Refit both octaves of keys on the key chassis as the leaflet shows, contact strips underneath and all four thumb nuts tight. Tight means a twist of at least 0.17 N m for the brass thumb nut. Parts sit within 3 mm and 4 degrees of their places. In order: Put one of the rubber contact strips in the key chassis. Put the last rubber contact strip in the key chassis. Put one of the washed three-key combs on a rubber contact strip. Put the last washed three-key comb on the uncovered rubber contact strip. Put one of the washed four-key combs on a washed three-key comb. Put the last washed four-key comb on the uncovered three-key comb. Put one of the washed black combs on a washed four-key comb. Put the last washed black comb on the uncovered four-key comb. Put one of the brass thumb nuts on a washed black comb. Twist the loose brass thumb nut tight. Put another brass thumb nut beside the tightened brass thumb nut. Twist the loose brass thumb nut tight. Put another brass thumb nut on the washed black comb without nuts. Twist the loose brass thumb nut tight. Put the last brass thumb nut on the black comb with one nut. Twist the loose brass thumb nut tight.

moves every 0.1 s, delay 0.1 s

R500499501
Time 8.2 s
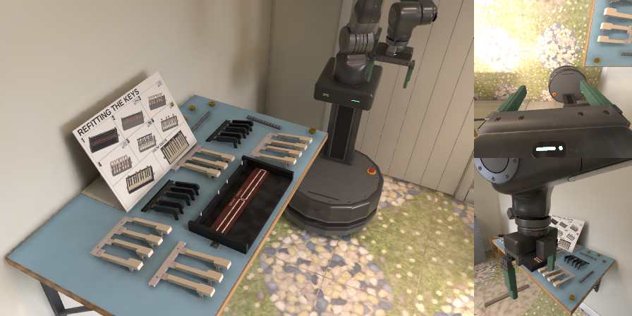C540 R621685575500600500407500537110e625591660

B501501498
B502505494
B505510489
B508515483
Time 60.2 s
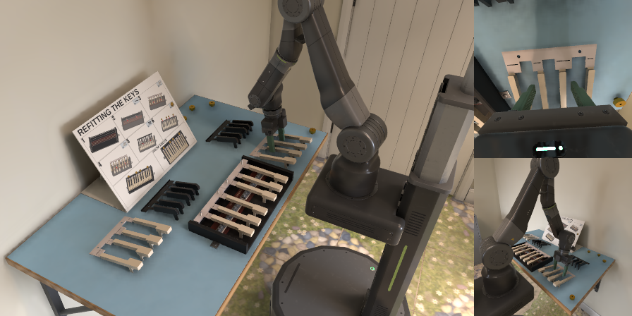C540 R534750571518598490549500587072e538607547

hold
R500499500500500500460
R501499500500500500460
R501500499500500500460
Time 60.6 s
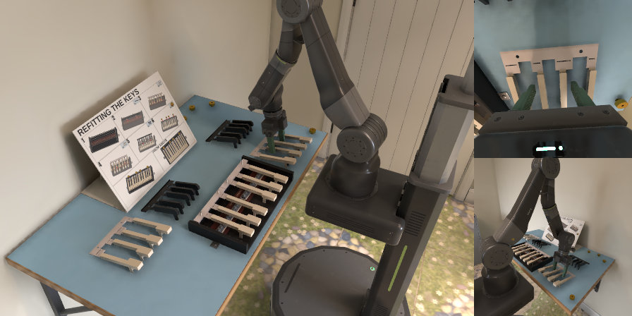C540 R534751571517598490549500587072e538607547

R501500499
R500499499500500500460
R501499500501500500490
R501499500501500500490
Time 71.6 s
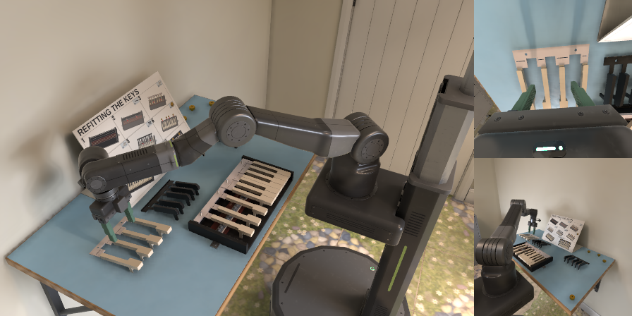C540 R415741457518598491543500590072e493659477

R505515501
R505517500
R504515499
R503512499
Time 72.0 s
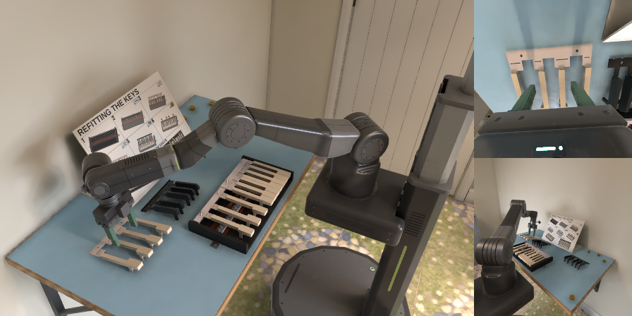C540 R417747458518598491543500590072e493660477

R503506500
hold
hold
hold
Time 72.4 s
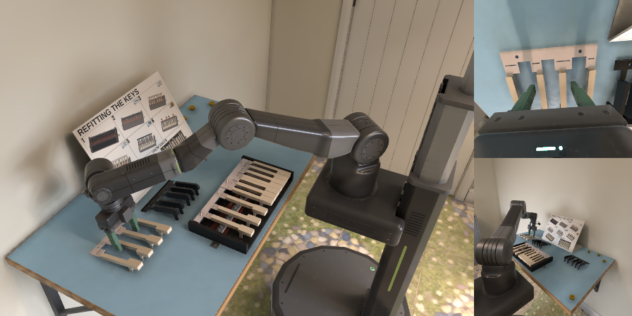C540 R417751457518598491543500590072e493661477

R501499500500500500460
R501499500500500500460
R501499500500500500460
hold
hold
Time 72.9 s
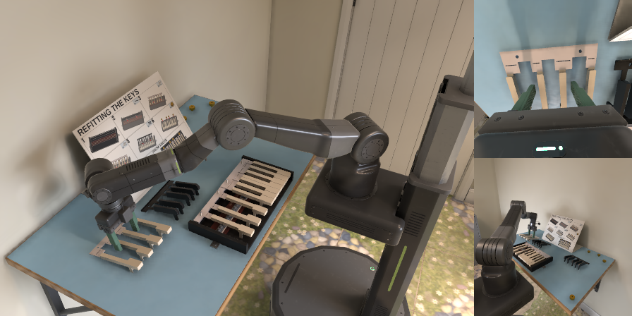C540 R417751457518598491543500590072e493661476

R501499501500500501460
R501499501500500501490
R501499501500500500490
R501499500500500500490
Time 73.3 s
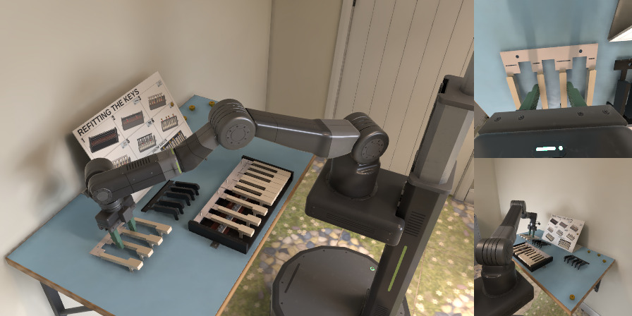C540 R417751457518598491543500590053e493660476

hold
hold
hold
hold
R502493501
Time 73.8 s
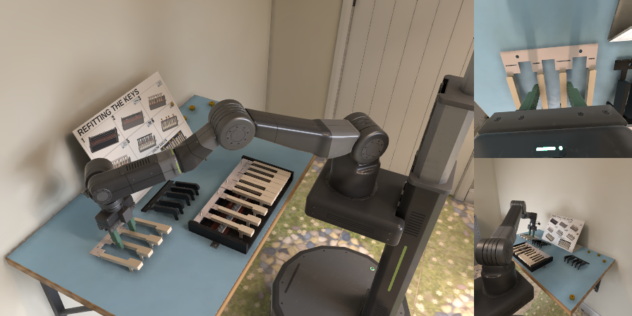C540 R417751457518598491543500590053e493661476

R502486501
R501475500
R501467500
R501463500
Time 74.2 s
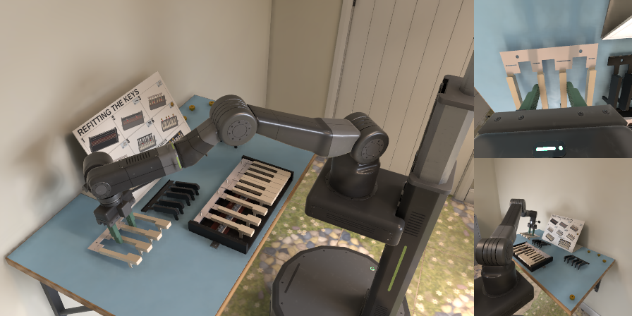C540 R417744457518598491544500590053e494658477

R501464501
R501472501
R501481501
R502491500
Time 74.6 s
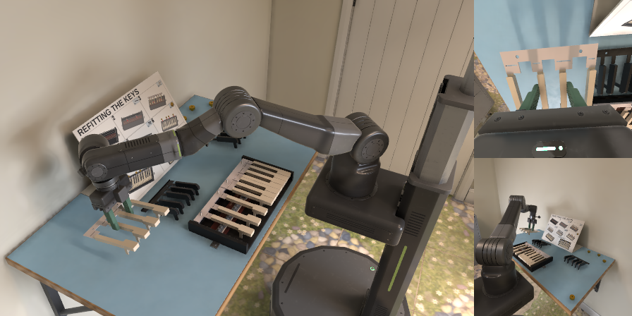C540 R417731457517598491544500590053e496652478

hold
hold
hold
R509499503
R518499506501500501500
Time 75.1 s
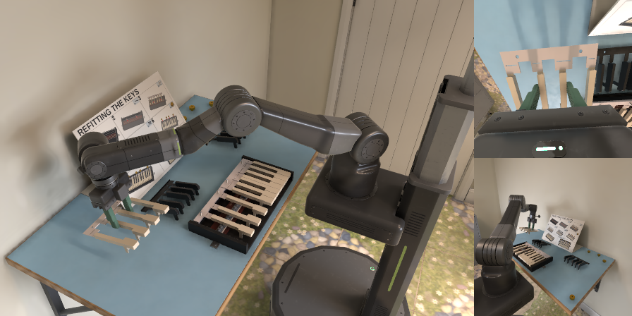C540 R417730457518598491543500590053e496651478

R532498511501500503500
R545498515502500503500
R554497518502501503500
R556498519502501503500
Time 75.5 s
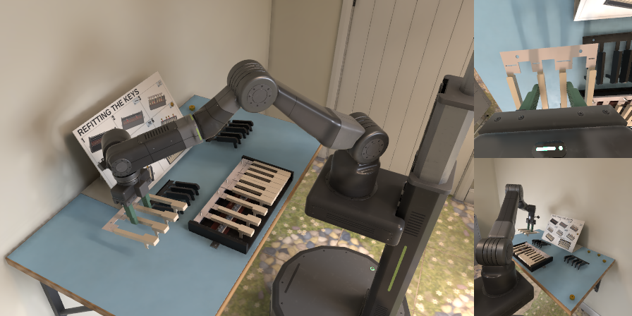C540 R432730462514599493544500590053e505635480

R557499520502500504500
R558499520502500504500
R558499520502500503500
R557499520503500503500
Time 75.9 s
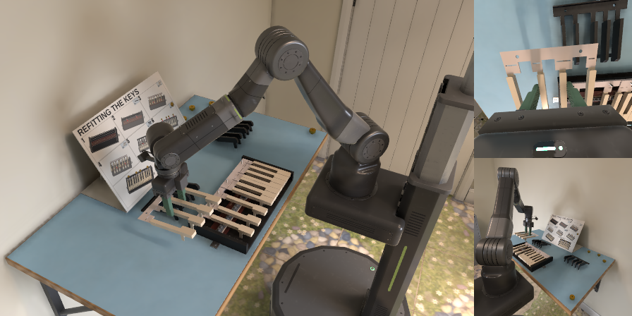C540 R456729470508600495544501590053e522615484

R557499519503501503500
R557500519502501503500
R552504518502500503500
R544509515502500503500
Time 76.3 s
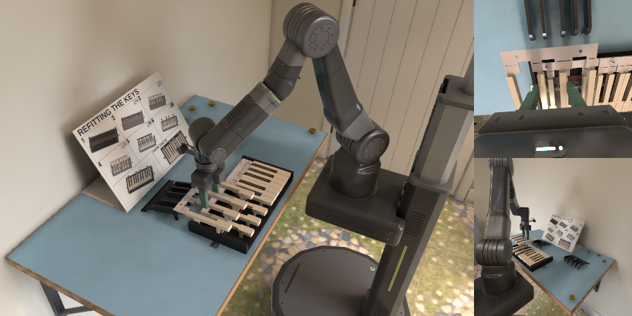C540 R480730479502600499545500589053e538603488

R529512510
R515513505
R506509502500500500500
R502503501
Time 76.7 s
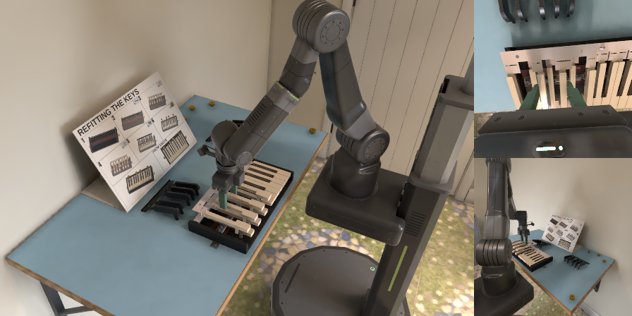C540 R490735482500600500545500589053e543600489

hold
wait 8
R501500501
hold
hold
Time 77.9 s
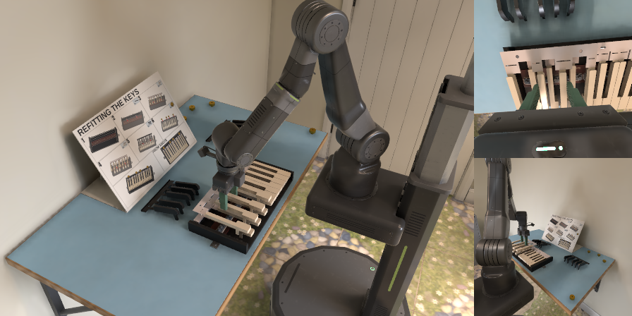C540 R490736482500600500545500589053e542601489

hold
R500506501
R500513501
R501515500
R501513500
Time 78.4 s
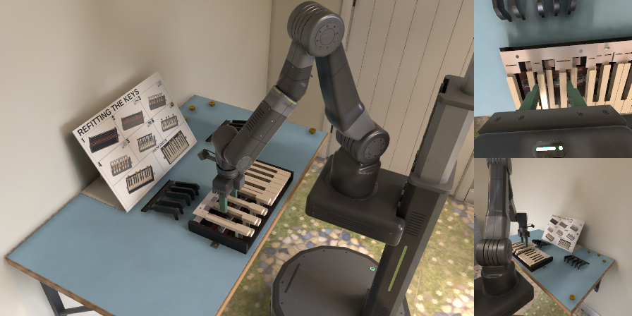C540 R490739482500600500545500589053e540602488

R501510501499500500500
R501509501
R501508501
R501507500
